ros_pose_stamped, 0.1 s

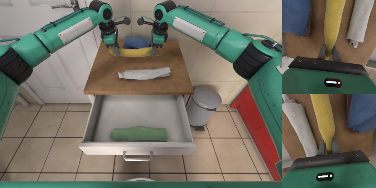R 775 -61 889, 17 17 -97, 99 0 17, 19. L 771 122 893, 18 -18 -97, -98 0 -18, 22. Base. Head 0 50. Camera 134 1 1307, 64 0 -77, 0 -100 0
right_pose: {position: {x: 0.7750, y: -0.0610, z: 0.8890}, orientation: {x: -0.698, y: -0.706, z: -0.120, w: 0.001}}
right_gripper: {position: 0.0193}
left_pose: {position: {x: 0.7709, y: 0.1218, z: 0.8930}, orientation: {x: -0.696, y: 0.706, z: -0.128, w: 0.001}}
left_gripper: {position: 0.0220}
base: {forward: 0.0000, left: 0.0000, turn_left: 0.000}
head: {pan: 0.000, tilt: 0.873}

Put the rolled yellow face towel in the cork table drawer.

right_pose: {position: {x: 0.7464, y: -0.0638, z: 0.8990}, orientation: {x: -0.700, y: -0.705, z: -0.111, w: 0.010}}
right_gripper: {position: 0.0179}
left_pose: {position: {x: 0.7424, y: 0.1190, z: 0.9030}, orientation: {x: -0.698, y: 0.706, z: -0.119, w: -0.009}}
left_gripper: {position: 0.0210}
base: {forward: 0.0001, left: 0.0000, turn_left: 0.000}
